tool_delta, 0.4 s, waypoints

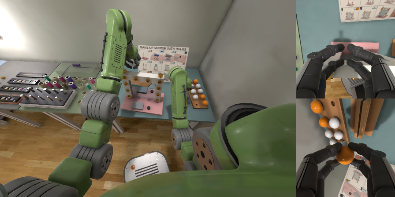R 269 530 464, 50 78 38, -86 48 14, 10, tips 19 -14 145, 18 12 145, -18 14 145, -18 -16 146. L -92 378 518, 6 94 33, 98 0 -17, 4, tips 19 10 146, 18 -10 146, -18 -10 146, -18 10 146. Base. Camera 1467, 0 82 57, 100 0 0

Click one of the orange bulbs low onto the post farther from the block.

R558578433524468446490t499512494i500481491m500480491r500522490 L500501499500500500501t500500500i500500500m500500500r500500500 B499500500
